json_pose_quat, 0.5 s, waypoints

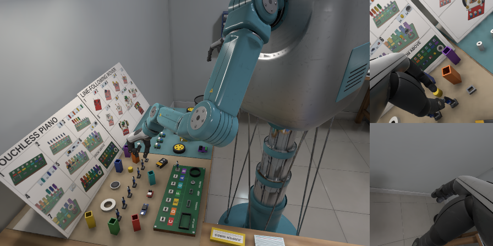R 543 -165 255, 0 0 -100, 100 0 0, 96, tips 15 -12 123, 21 106 124, 4 106 125. L 308 467 74, -1 0 -100, -75 -66 0, 8, tips 15 -30 125, 15 -63 126, 7 -43 74. Base. Camera -376 774 668, 67 -52 -53, -62 -78 -2
{"right": {"position": [0.543, -0.165, 0.255], "rotation": [0.000, 0.707, 0.707, 0.000], "gripper": 0.096, "thumb": [0.015, -0.012, 0.123], "index": [0.021, 0.106, 0.124], "middle": [0.004, 0.106, 0.125]}, "left": {"position": [0.308, 0.467, 0.074], "rotation": [0.001, 0.911, -0.412, -0.003], "gripper": 0.008, "thumb": [0.015, -0.030, 0.125], "index": [0.015, -0.063, 0.126], "middle": [0.007, -0.043, 0.074]}, "base": [0.000, 0.000, 0.000]}

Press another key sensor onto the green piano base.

{"left": {"position": [0.308, 0.466, 0.065], "rotation": [0.000, 0.910, -0.416, -0.001]}}
